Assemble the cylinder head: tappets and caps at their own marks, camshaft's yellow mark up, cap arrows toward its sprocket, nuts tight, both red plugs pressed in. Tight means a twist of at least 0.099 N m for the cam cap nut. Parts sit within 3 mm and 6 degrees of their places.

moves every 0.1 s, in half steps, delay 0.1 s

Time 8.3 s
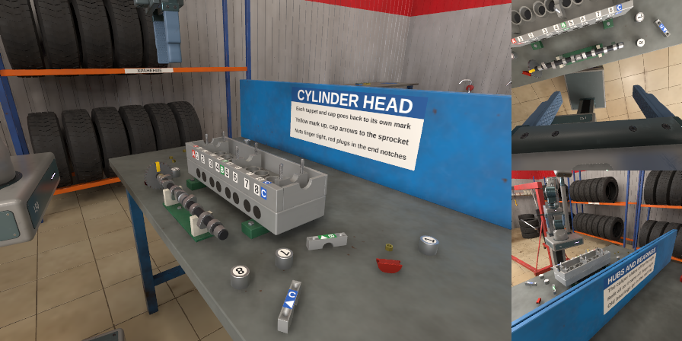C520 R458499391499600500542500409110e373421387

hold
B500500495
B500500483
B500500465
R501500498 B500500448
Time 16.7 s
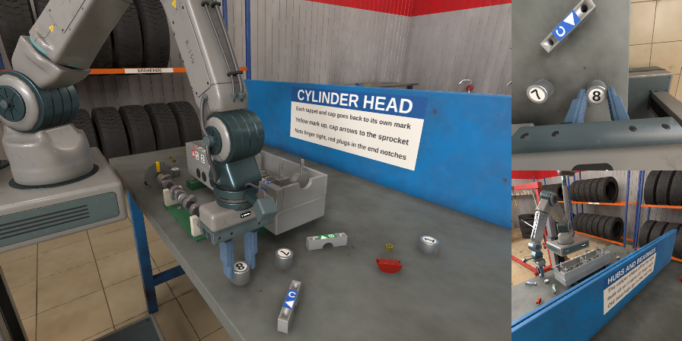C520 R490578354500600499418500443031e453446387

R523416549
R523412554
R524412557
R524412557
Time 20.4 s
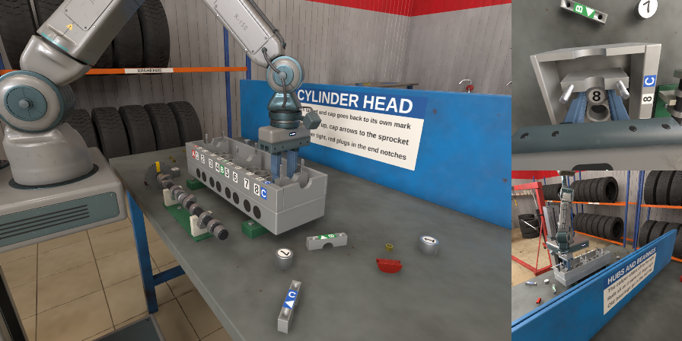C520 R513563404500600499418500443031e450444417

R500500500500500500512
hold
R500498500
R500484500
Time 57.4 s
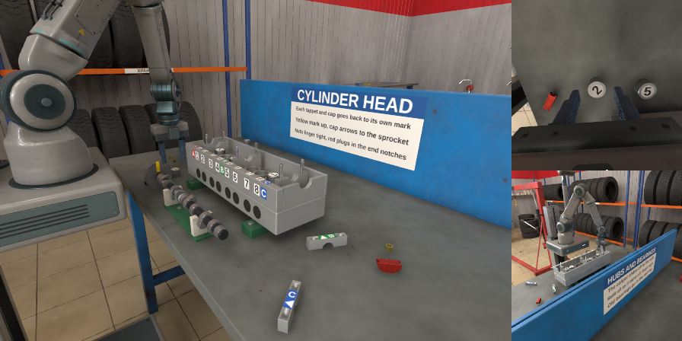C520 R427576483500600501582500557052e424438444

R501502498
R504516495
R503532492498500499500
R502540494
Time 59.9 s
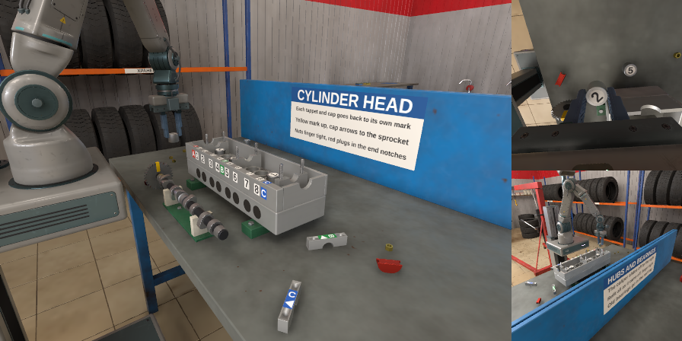C520 R433550479501600500582499557032e415426423

R582446458
R589454453
R594464452497500500500
R594474452
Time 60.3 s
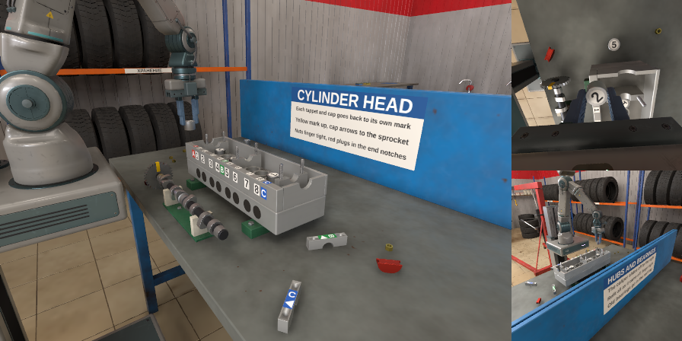C520 R451540470500600500582500557032e414424415

R597488452
R594502452
R581528459
R562550467
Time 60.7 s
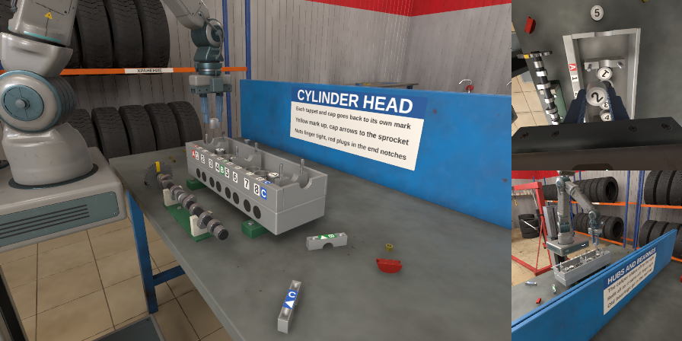C520 R470541461499600499582501557032e422426412

R535552482
R515540494
R503522500
hold
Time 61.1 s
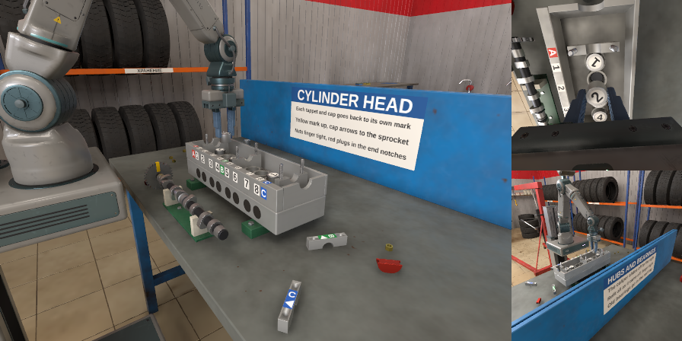C520 R475550458500600499582501558032e429430414

hold
hold
R497512500
R497528500
R499542502
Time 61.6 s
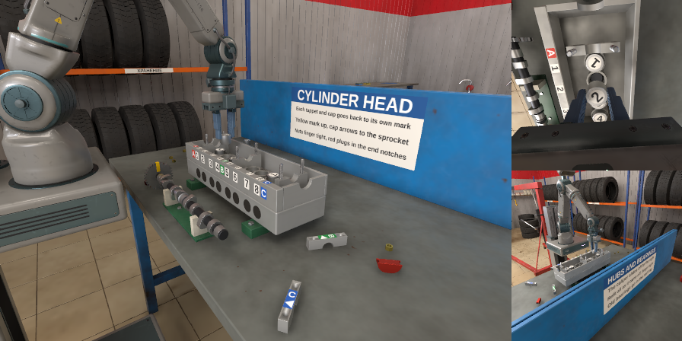C520 R474551458500600499582500557032e431431414

R500546500503500500500
R500540500
R498528499
R499522502
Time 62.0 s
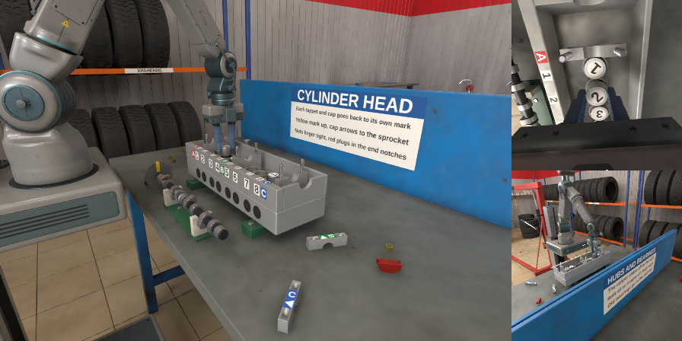C520 R474560458500600501582500557032e436434416

R497520500
R497514500
hold
hold
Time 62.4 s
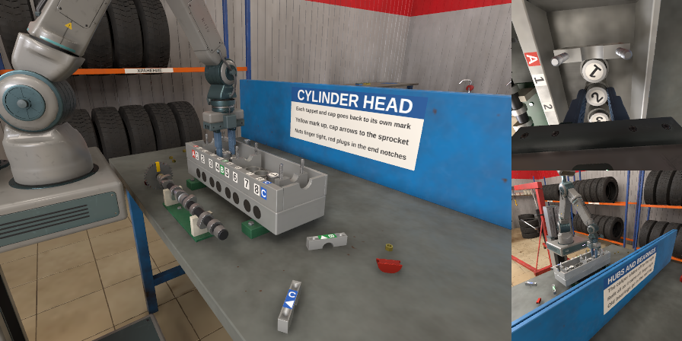C520 R474563458500600500582499557032e437435418

R497502500499500502511
hold
hold
hold
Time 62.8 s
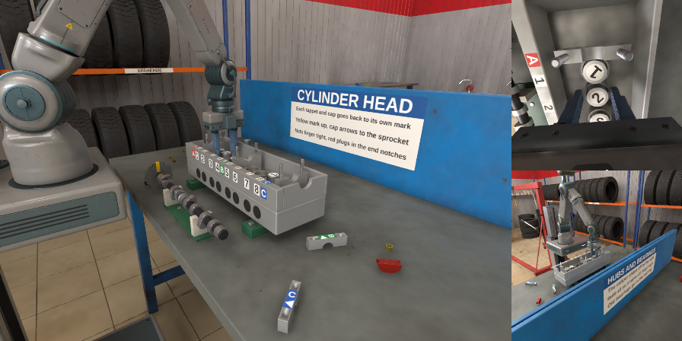C520 R474564458500600500582500557043e438435418

R501496498
R500482500
R499464502
R493440509
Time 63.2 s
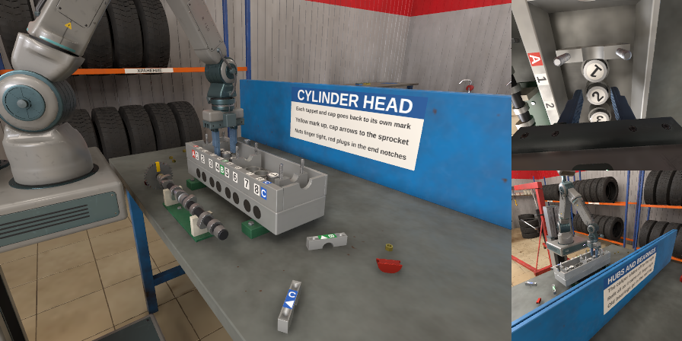C520 R474558458500600500582500557043e435434417

R484424520500498500500
R473420537500496500500
R460428553500494500500
R448448569500492500500
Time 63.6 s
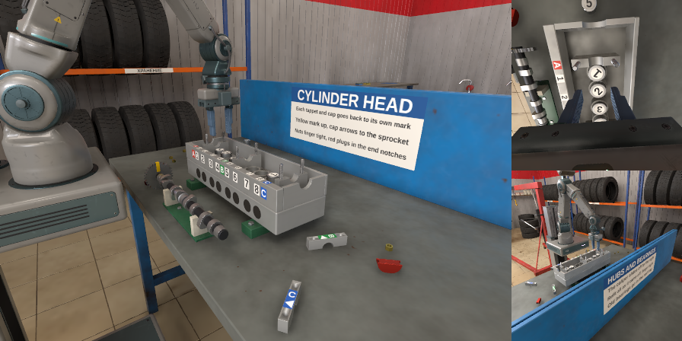C520 R469544466500600500581500559043e425428415

R441472578500492500509
R438502581500492500500
R443528578500492500500
R450554570502492501500
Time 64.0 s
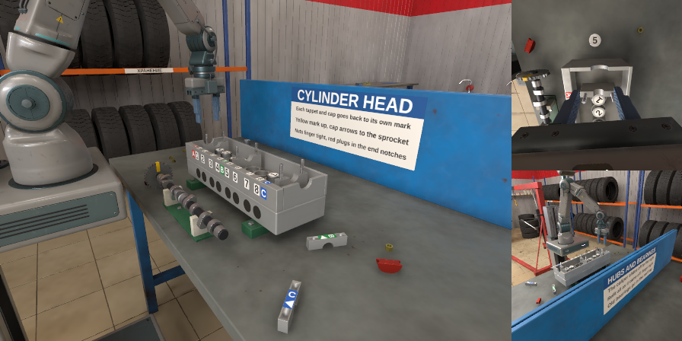C520 R455545483501600500576500565052e423429422

R456574559502492501500
R467588545500492500500
R475594534500492500500
R483594522502494501500
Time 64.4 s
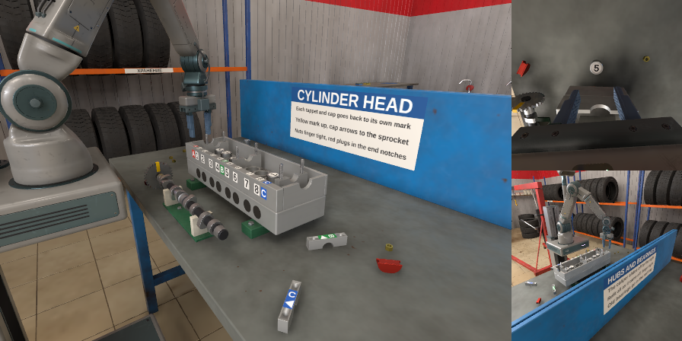C520 R449561492500600500573500568052e431437435

R490590513502494501500
R496570505
R499546502
R500520500
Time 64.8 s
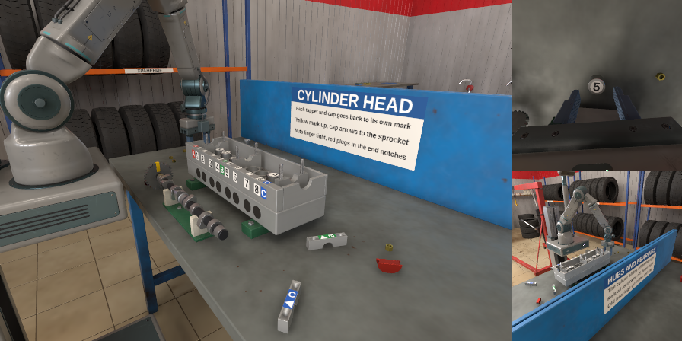C520 R448576493500600500571500570052e436445444

hold
hold
hold
R502518497
R505536494498498499500
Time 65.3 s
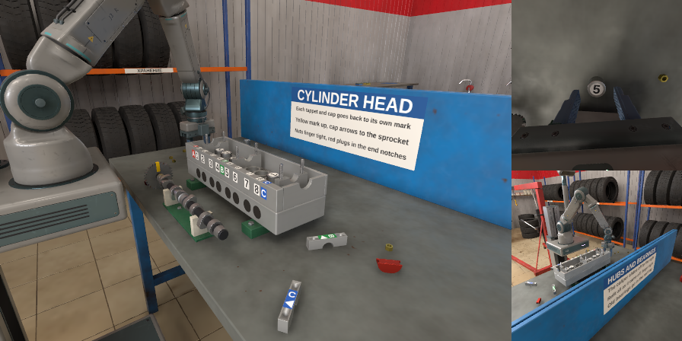C520 R448576493500600500571500570052e436446445

R504542495
R501534498
R500520497
R500508500
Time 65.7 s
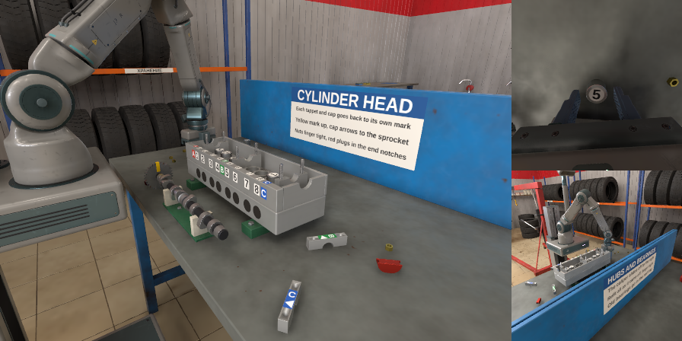C520 R448584492500600499571500571052e438450449

hold
hold
R500500500500500500460
R500500500500500500460
R500500500500500500460
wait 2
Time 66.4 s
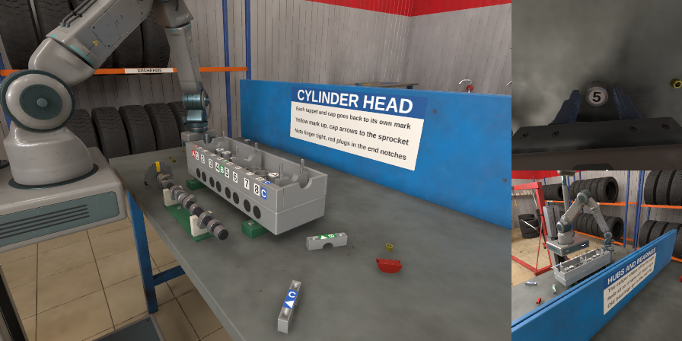C520 R448585493500600500571500571043e438450449

R500498500500500500460
R500498500500500500490
R500500500500500500490
R500500500500500500490
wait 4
R500482500
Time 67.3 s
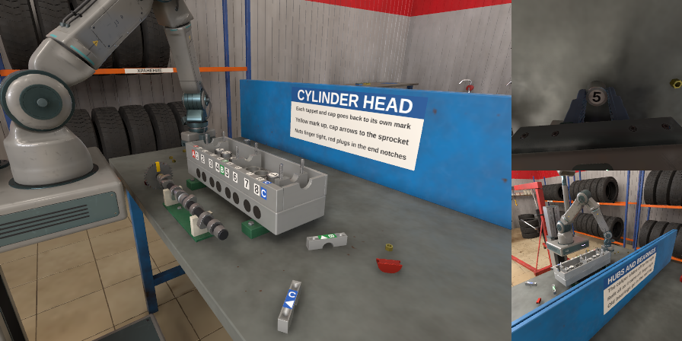C520 R448585493500600499571500571031e438450449

R500462500
R501432498
R500412497
R498396499
